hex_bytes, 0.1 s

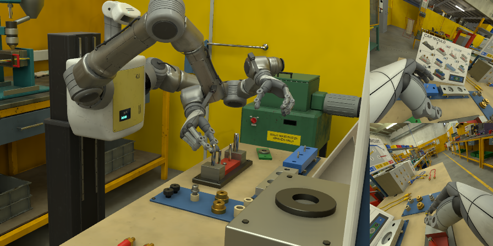R 90 384 1246, 59 58 -56, -69 1 -72, 1, tips 16 38 134, 17 60 136, 7 49 67, -11 47 60. L 291 303 1472, -35 58 -74, -91 0 43, 71, tips 12 -7 134, 25 -94 136, 7 -95 135, -11 -95 131. Base. Camera 484, 1 24 97, 100 -3 0

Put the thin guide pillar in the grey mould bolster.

7E880180A800800800FFF800800800800800800800800800800800800800800800800800800511800800800800800800800800800800800800800800800
